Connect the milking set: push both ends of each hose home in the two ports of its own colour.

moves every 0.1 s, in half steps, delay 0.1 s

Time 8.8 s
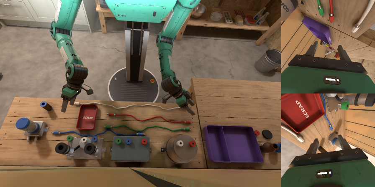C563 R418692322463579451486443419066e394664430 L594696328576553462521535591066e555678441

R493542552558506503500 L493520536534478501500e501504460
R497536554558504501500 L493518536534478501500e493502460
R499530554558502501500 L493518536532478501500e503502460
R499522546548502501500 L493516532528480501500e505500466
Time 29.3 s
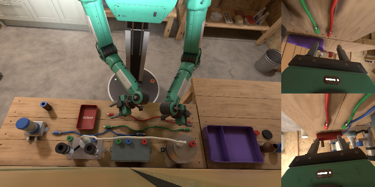C563 R473706321425564485520500402063e464675409 L593708315576564495506500600064e591672401

L498498500
hold
hold
R500520502500502500470 L500518502500500498462
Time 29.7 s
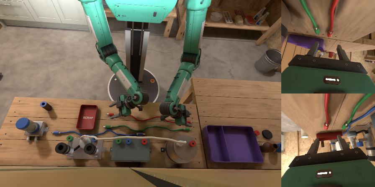C563 R473707321425564485520500402063e464675409 L593708314576564495506500600064e591672401

R500542502500504500500e498498488 L500538500
R498544502e494498486 L500540500
R496534500498502500500 L500532500
R498526502 L500524502
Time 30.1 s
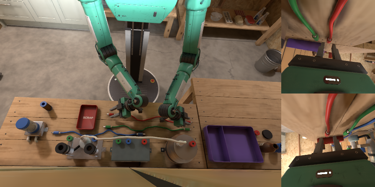C563 R473715321424564487517500401033e464675407 L593716314577564496506500600026e589673401

R500518502500500500500 L498518504
R500508502
hold
L500498500
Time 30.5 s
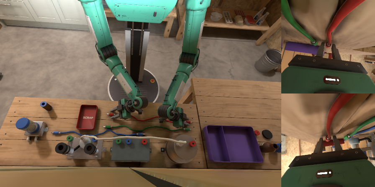C563 R473718321424564487517500401033e464674407 L593719314577564495506500600026e589673401

R498500502500500500466 L500498500500500500474
hold
hold
R500498502
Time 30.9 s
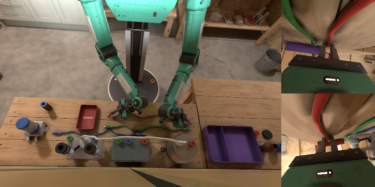C563 R473718321424564487517500401016e464674407 L593719314577564495506500600016e589673401

hold
hold
R498498502
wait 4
L500496504
hold
hold
hold
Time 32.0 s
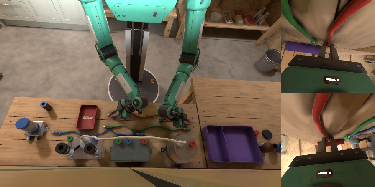C563 R473718321424564487517500401016e464674407 L593719314577564496506500600016e589673401

R498480502498500498500 L498472500498500502500
R500458502494502496500 L498444500494498504500
R500446502484504490500 L500426504484496508500
R498440502474508485500 L500420504474494513500
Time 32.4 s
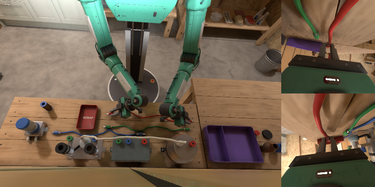C563 R473711321427566484516494401016e463675409 L593709314575566492505506600016e592673403

R498440502470510481500 L498420504470492517500
R498444502472510479500 L500424502472492517500
R500450500475508477500 L498430500472492519500e500506516
R504452498475510477500 L496436498473494521500e494506514
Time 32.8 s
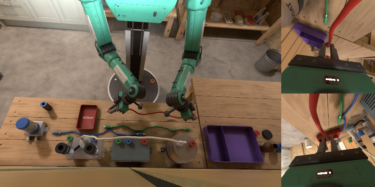C563 R473699321437573474506472404016e462677415 L593693314565573481497528596016e594674408

R510454492475510475500 L494438494473492521500
R516458486475510473500 L494442488473492523500
R522462481477510473500e506498492 L492448484475492525500
R529464475479510473500e495496476 L491450478477492525500
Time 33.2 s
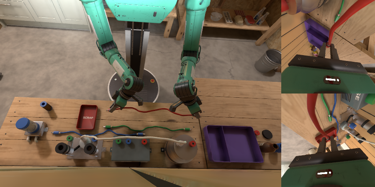C563 R477690318449579465491455411016e464677416 L592680312553579469485545588016e591674408

R533466469481510472500e497496470 L487454474479492526500
R537470467481510472500e509494474 L485458470479492528500
R541472463481510470500e505492468 L483462468479492530500
R545476461483510470500e495490460 L485466466481492530500
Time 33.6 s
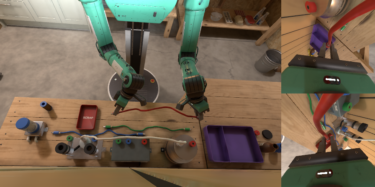C563 R485683310464582456473446420016e464675410 L589672305538583459469553579016e585674404

R547478457485510468500e499490458 L483468464483492530500
R547482455487510468500e497488456 L483472460485492530500
R549484455489510468500e491486452 L483476460487490532500
R549486455489510468500e499486458 L481478460487490532500
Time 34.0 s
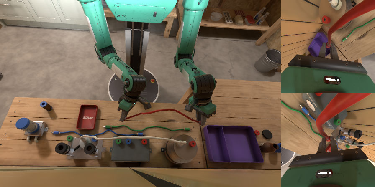C563 R496679300480584450454447429016e463673400 L586666296521585452451552570015e578673398

R549490455489510466500e501486462 L481484462487492532500
R549490455491512466500e503486464 L483488462489492532500
R549494457493512466500e499484464 L483490462491490534500
R547498457493512466500e503486470 L483494462493490534500
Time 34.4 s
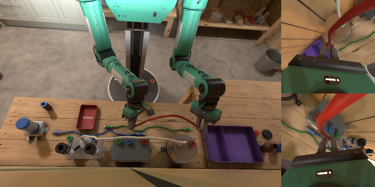C563 R507677290497584446436457437016e463670393 L583664287504584446434542562015e571671392

R543500461495512466500e505488474 L485498466495490534500
R541502467497512466500e503490478 L485502470497490534500
R537504471499512466500e506490484 L487502476497490532500
R533506477499512466500e504494490 L488504480499490532500
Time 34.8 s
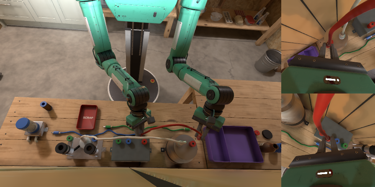C563 R516678281513581443421474444016e465667388 L580664279486582444421525556016e564668386

R524506485501512466500e494498492 L490504486501488532500
R516504490503512468500e498500498 L492504490503488532500
R508502496503510472500e502502504 L496504496503490526500
R504502500502508480500e494502502 L498500502504494520500
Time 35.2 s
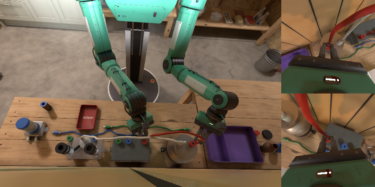C563 R521680278527578443413495452016e464668389 L578666276473578443413505549016e560666383

R500500502502506490500 L498498504
hold
hold
hold
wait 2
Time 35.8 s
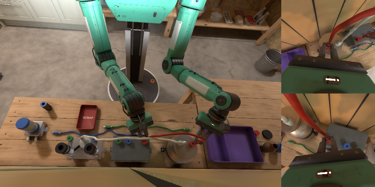C563 R521680278529577443411500454016e464668389 L578666276470577444412501548016e560666383

R498496504
hold
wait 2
R500502502 L498506502
R502506500 L498514502
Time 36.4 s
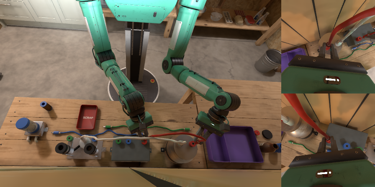C563 R521680278529577443411500454016e464668389 L578666276470577444412501548016e560666383

R502508502 L498516502
R500508502 L498512502
R500510502 L498510502
R498512502 L498510502
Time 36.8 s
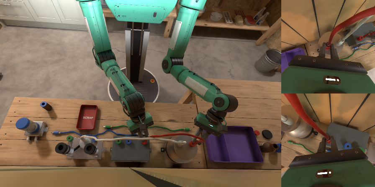C563 R521682278529577443411500454016e464668389 L578670276470577444412501548016e560667384

R498516502 L498514502
R498516502 L498516502
R498514504 L498514502
hold
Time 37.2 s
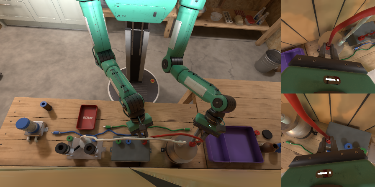C563 R521684278530576442411499454016e463669390 L578672276470576443412501548016e560667386

L498512502
hold
R500512504 L498514502
R500524504 L498524502502500500500
